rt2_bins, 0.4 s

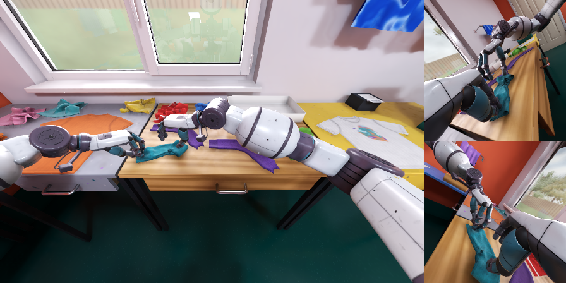R 718 175 821, 12 37 -92, 31 87 39, 54, tips 21 21 153, 30 96 155, 6 96 155. L 679 311 783, 25 -34 -91, -51 75 -42, 0, tips 18 -52 152, 30 -59 154, 6 -65 153. Base. Head 0 42. Camera 264 0 1224, 74 0 -67, 0 -100 0

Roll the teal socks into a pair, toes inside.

0 126 125 128 108 135 128 114 128 127 128 128 129 128 128 129 128 128 128 128 128 128 128 255 128 128 128 128 128 128 128 128 128 128 128 128 128 128
